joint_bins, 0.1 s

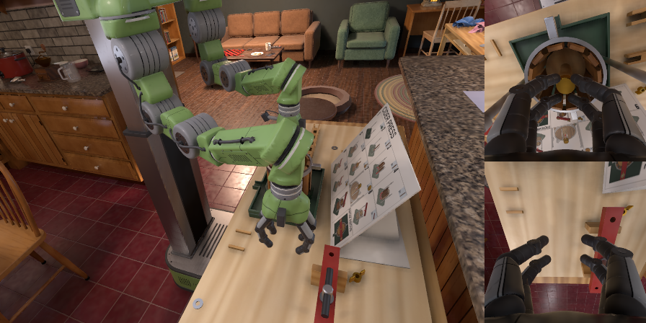R joints 27 9 63 40 118 150 90, 519 -417 170, -2 1 -100, 100 2 -2, 50, tips 18 -33 146, 18 33 147, -18 33 146, -18 -33 147. L joints -39 5 79 25 53 -139 -13, 461 -109 181, 0 -1 -100, 26 97 -1, 14, tips 19 15 145, 18 -15 145, -18 -13 145, -18 12 145. Torso joints 715. Base. Camera 611 -794 668, -34 74 -58, 93 35 -11

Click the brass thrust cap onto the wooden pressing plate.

130 158 100 121 138 116 138 101 128 128 128 128 128 128 128 128 128 128 128 128 132 131 132 124 132 123 128 49 127 128 129 128 128 128 128 127 129 128 129 129 128 128 128 128
